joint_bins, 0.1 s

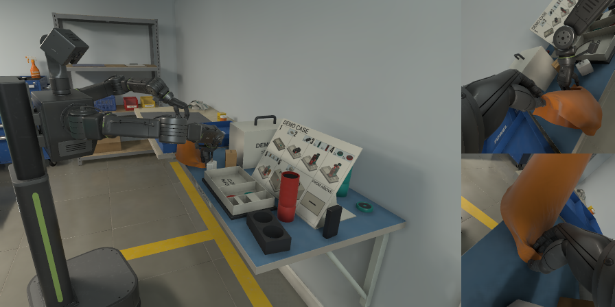R joints 91 49 -109 78 127 -48 -60, 574 -221 813, 1 0 -100, 32 95 0, 23, tips 13 21 104, 18 57 105, 3 57 105, -11 54 102, -23 57 92. L joints 101 19 -89 98 68 -58 47, 534 -92 1008, 13 -11 -98, -73 66 -17, 0, tips 13 -35 105, 17 -47 105, 4 -45 107, -10 -40 103, -23 -41 92. Torso joints 626. Base. Camera -160 -1262 1357, 61 71 -36, 77 -64 3

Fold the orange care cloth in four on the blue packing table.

128 128 128 128 128 128 128 50 128 128 128 128 127 128 128 127 128 128 127 128 128 127 128 128 128 128 128 128 128 128 0 128 128 128 128 128 128 128 128 128 128 128 128 128 128 128 128 128 128 128
